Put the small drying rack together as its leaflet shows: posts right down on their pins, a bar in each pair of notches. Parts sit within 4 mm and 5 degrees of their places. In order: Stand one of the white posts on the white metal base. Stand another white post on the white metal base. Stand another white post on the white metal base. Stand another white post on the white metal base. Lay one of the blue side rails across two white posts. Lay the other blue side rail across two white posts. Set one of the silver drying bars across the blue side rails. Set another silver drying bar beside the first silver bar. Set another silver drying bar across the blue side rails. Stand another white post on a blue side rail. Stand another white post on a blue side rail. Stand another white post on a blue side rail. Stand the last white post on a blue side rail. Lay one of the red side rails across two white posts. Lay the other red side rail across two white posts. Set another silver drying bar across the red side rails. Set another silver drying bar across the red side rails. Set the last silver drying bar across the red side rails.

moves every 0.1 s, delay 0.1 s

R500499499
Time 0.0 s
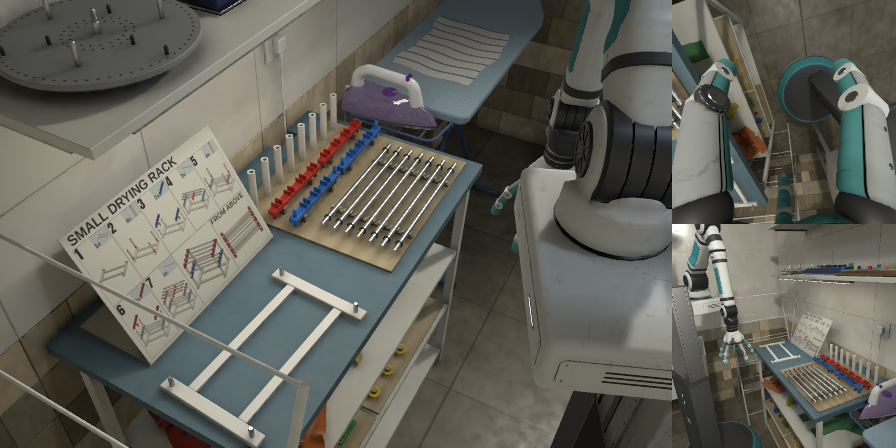C541 R594711490499600500488500401158t500410647i585472647m553573647r447573647l415472647e591549471

B500496495
B500487483
B500476468
B499465453
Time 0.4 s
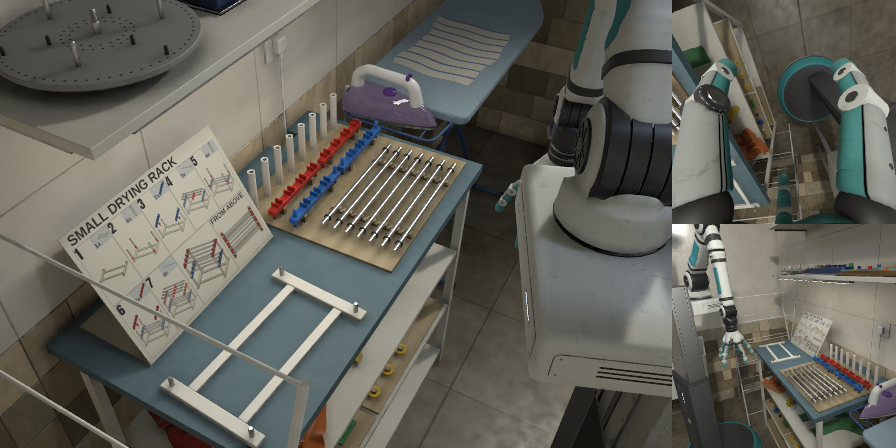C541 R599711495499600501483501402158t500410647i585472647m553573647r447573647l415472647e596549476

R500501504 B499456442
B498450435
B498449432
B498451434
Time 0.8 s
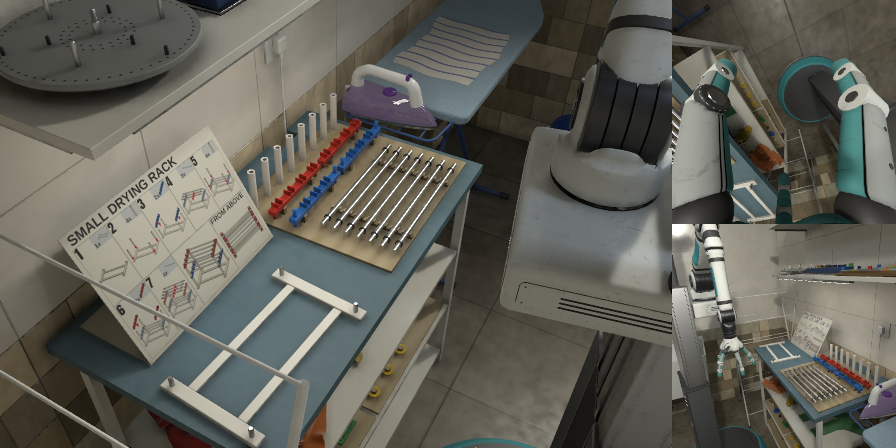C541 R620711515499600500464500407158t500410647i585472647m553573647r447573647l415472647e613549496

B498456440
B499464451
B500474465
B500486481
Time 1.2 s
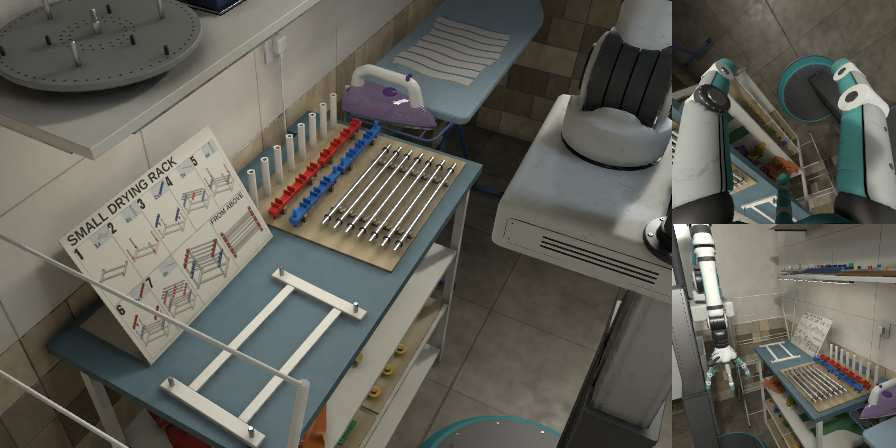C541 R639712526499600500451500413158t500410647i585472647m553573647r447573647l415472647e629549508

hold
hold
hold
hold
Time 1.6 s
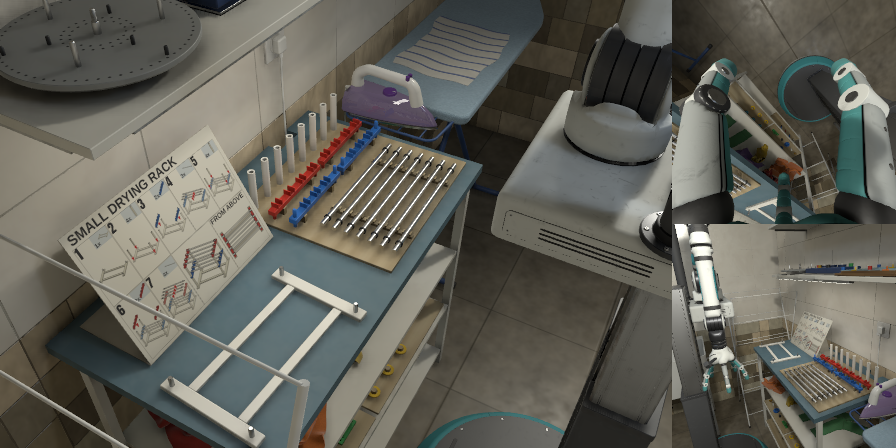C541 R640711526499600501450500414158t500410647i585472647m553573647r447573647l415472647e630549509

hold
hold
hold
hold
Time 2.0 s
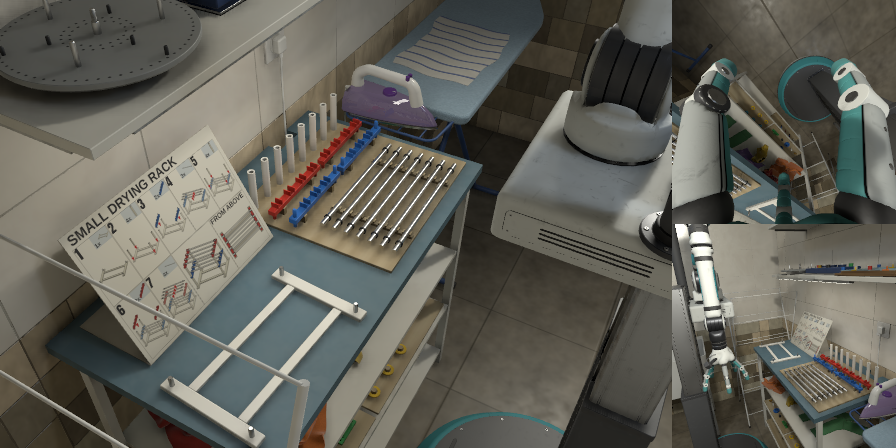C541 R640711526499600501450500414158t500410647i585472647m553573647r447573647l415472647e630549509

hold
R499502500
R499506500e500507500
R499511499e499512499
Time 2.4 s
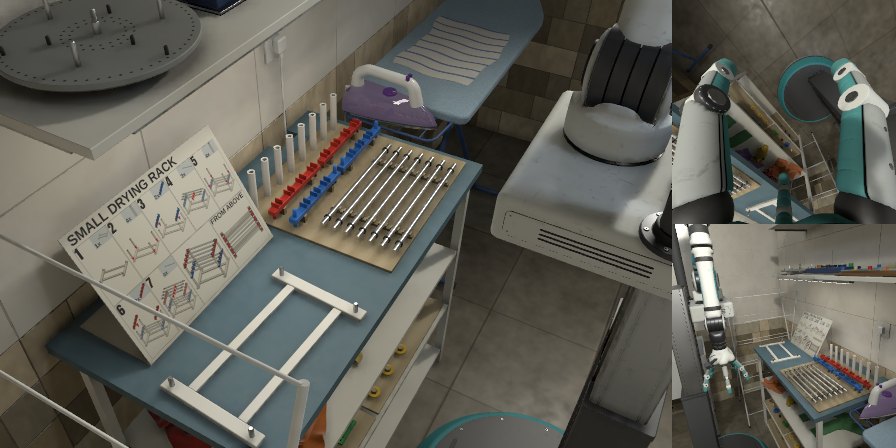C541 R640713527499600501450500414158t500410647i585472647m553573647r447573647l415472647e630550509

R499515499e499516498
R500519499e500519499
R500523499e501523501
R499526500e502526504
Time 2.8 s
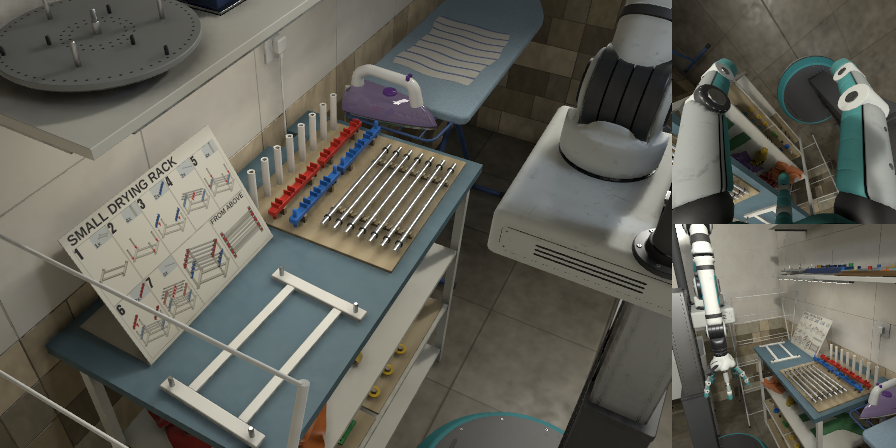C541 R640722526499600501450500414158t500410647i585472647m553573647r447573647l415472647e630559509

R499525500e502525504
R499521500e501522501
R499519499e500520500
R499518499e500519499
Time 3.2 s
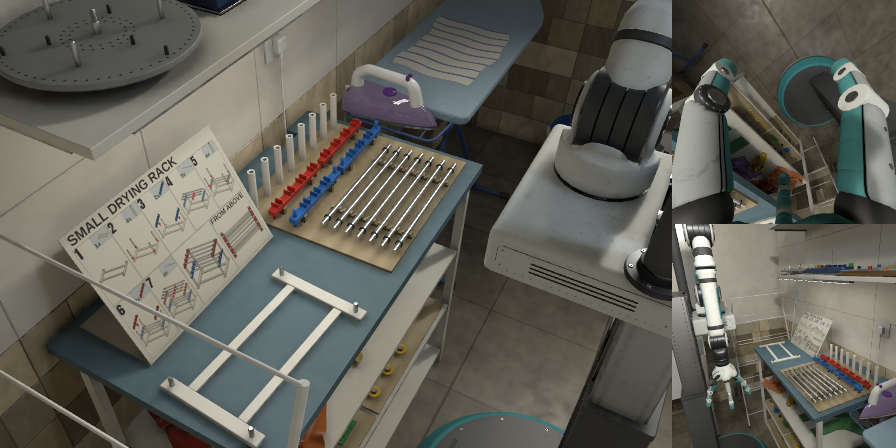C541 R640732526499600501450500414158t500410647i585472647m553573647r447573647l415472647e631569510

R499518499e499519499
R499519499e500520499
R499521499e500521500
R500521500e501522501
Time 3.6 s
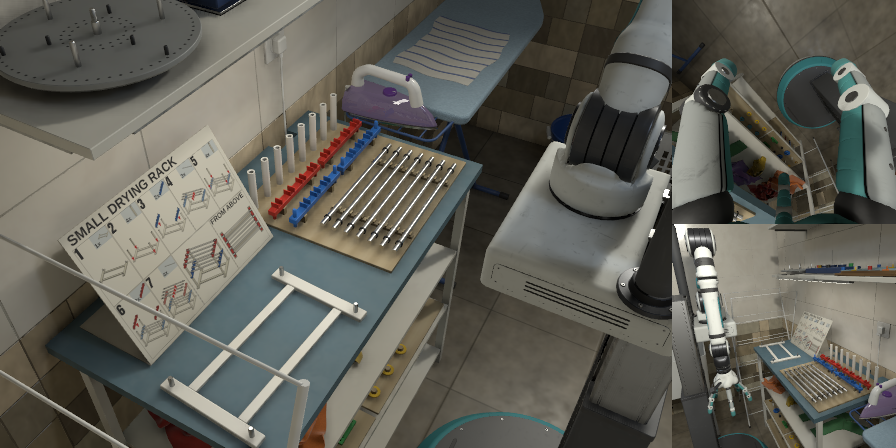C541 R640741526499600501450500414158t500410647i585472647m553573647r447573647l415472647e631578510

R500518500e500519499
R499518499e500519499
R499519499e499519499
R499521500e500522501
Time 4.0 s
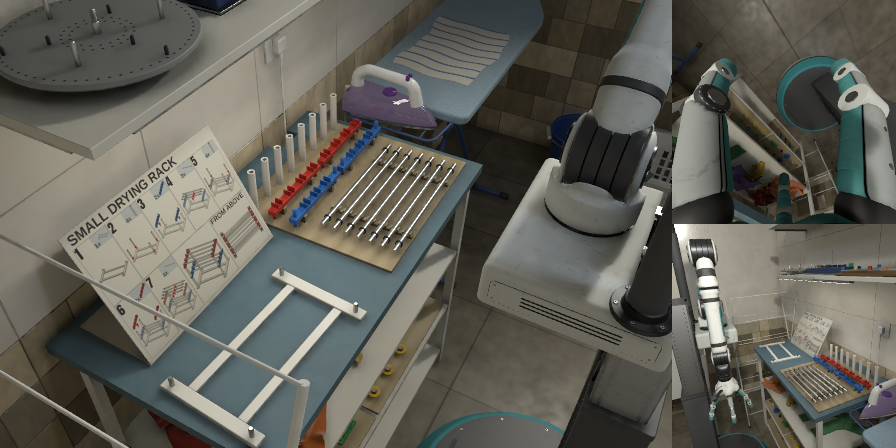C541 R640750526499600501450500414158t500410647i585472647m553573647r447573647l415472647e631587510

R499520500e500520500
R500519500e500520499
R500520499e500521500
R499519499e500520500
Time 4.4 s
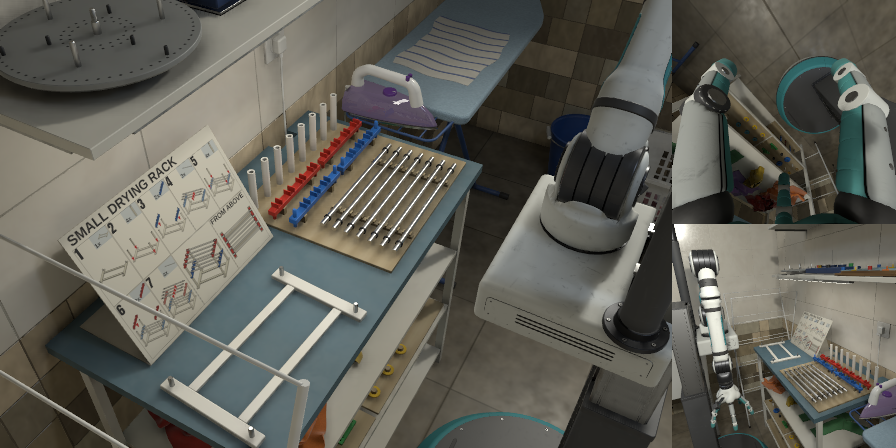C541 R640759526499600501450500414158t500410647i585472647m553573647r447573647l415472647e631596510

R499519499e500519500
R499519500e500519500
R500519500e500520500
R500519500e500520500
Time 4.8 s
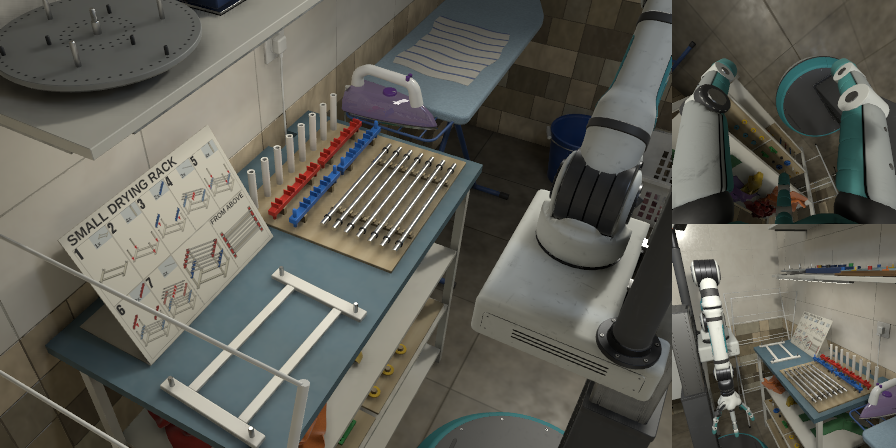C541 R640768526499600501450500414158t500410647i585472647m553573647r447573647l415472647e631605510

R499517499e499518498
R499513499e497515495
R499508500e498510496
hold
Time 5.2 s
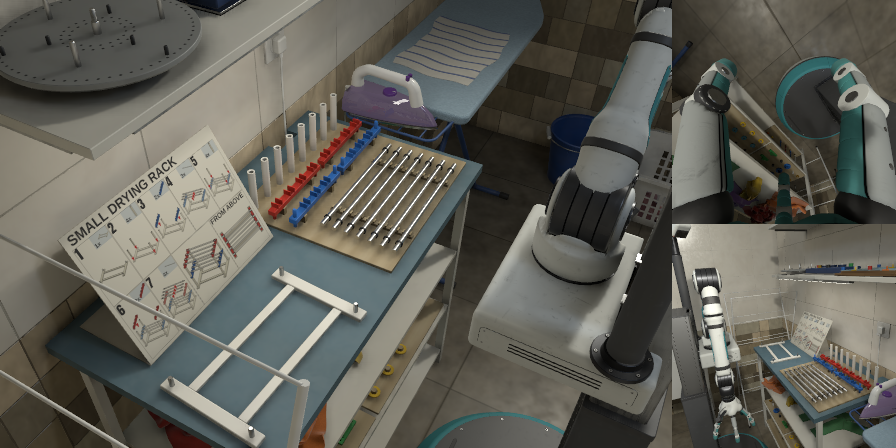C541 R640774526499600501450500414158t500410647i585472647m553573647r447573647l415472647e630611509

R500501500
hold
hold
hold
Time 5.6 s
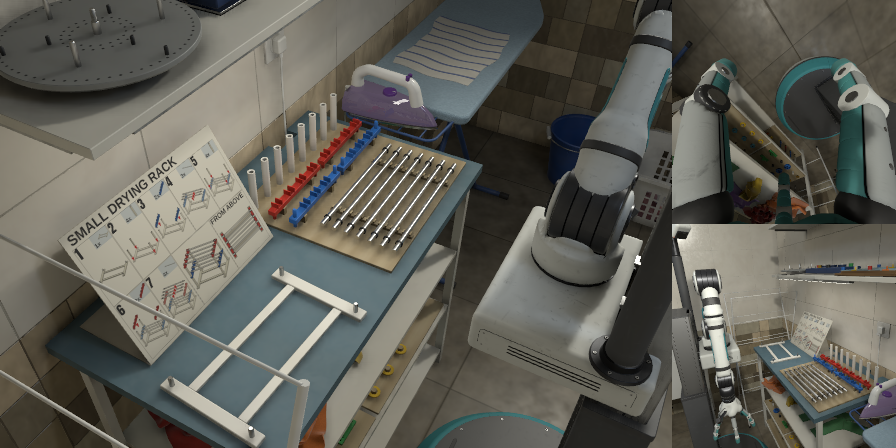C541 R640774526499600501450500414158t500410647i585472647m553573647r447573647l415472647e630611509

R494497501500495500500t500503500i497501500m498498500r502498500l503501500
R488494502499489501500t500506500i494502500m496495500r504495500l506502500
R483492503499485501500t500509500i491503500m495493500r505493500l509503500
R480491504499483502500t500510500i491503500m494492500r506492500l509503500
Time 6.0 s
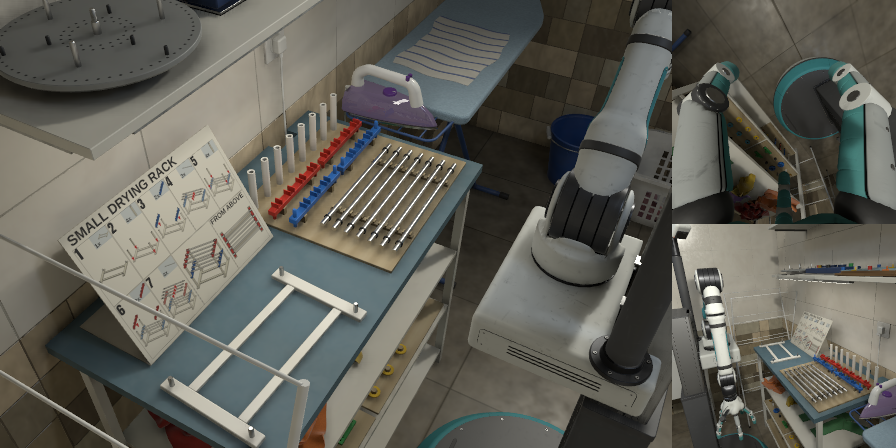C541 R636772527498600500462499407152t500416647i579474647m549568647r451568647l421474647e626610509

R479490504499482502500t500509500i490503500m494491500r506491500l510503500
R479490505500482502500t500507500i490503500m494491500r506491500l510503500
R479490505500482502500t500505500i490503500m494491500r506491500l510503500
R479490505499481503500t500505500i490504500m494491500r506491500l510504500
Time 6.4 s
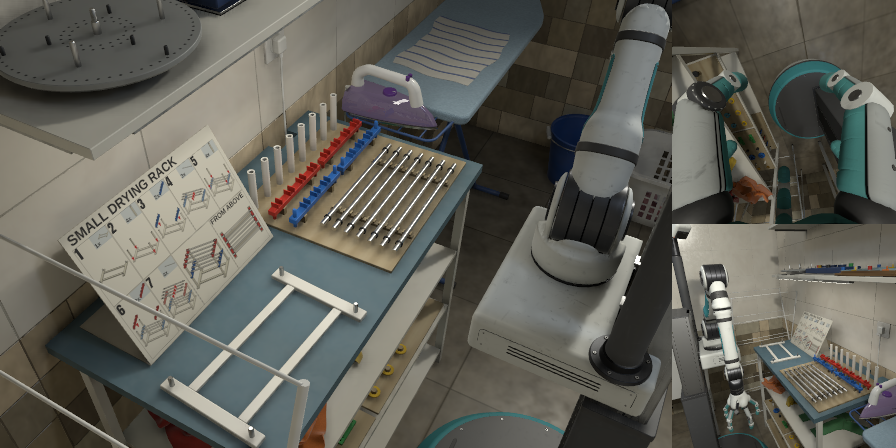C541 R626768530496600498489497401128t500426647i568478647m542557647r458557647l432478647e619606508

R479490504499481503500t500506500i490504500m494491500r506491500l510504500
R479490504500482503500t500507500i490504500m493491500r507491500l510504500
R479490504501482503500t500508500i489503500m493491500r507491500l511503500
R479490504500482503500t500509500i489503500m493491500r507491500l511503500
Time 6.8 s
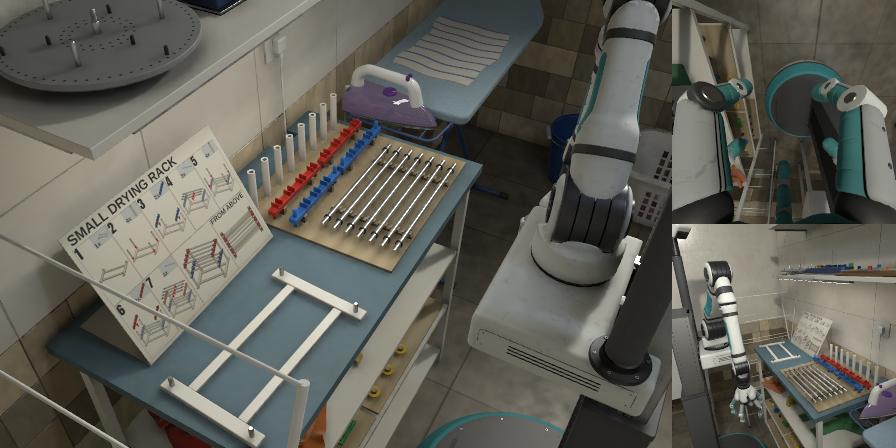C541 R617763531493600496518497402105t500434647i556482647m534547647r466547647l444482647e613603506

R480490505500481503500t500509500i489503500m493491500r507491500l511503500
R480490505500481503500t500509500i489504500m493490500r507490500l511504500
R479490504501482503500t500508500i489504500m493490500r507490500l511504500
R479491504501482503500t500509500i488504500m493490500r507490500l512504500
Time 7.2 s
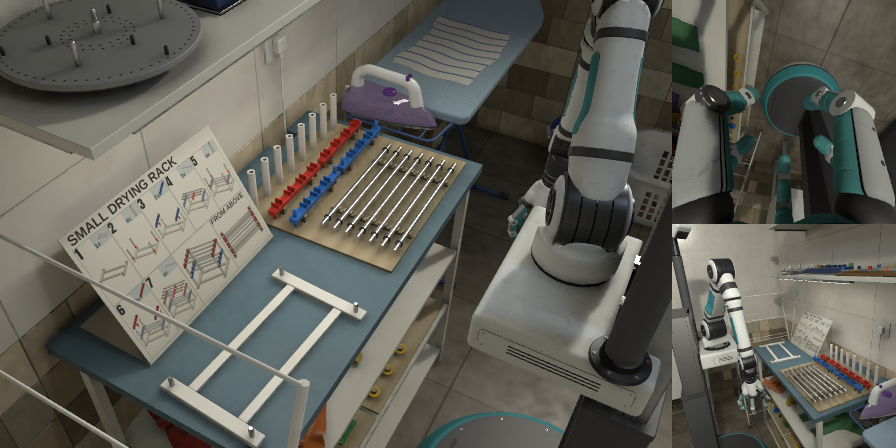C541 R608759534491599494546499411080t500445647i543486647m526536647r474536647l457486647e607601504

R479491504501482503500t500510500i488504500m493490500r507490500l512504500
R479490504501482504500t500511500i488504500m493490500r507490500l512504500
R480490504501482504500t500512499i488504499m493490499r507490499l512504499
R480491504501482504500t500512499i494502499m496495499r504495499l506502499
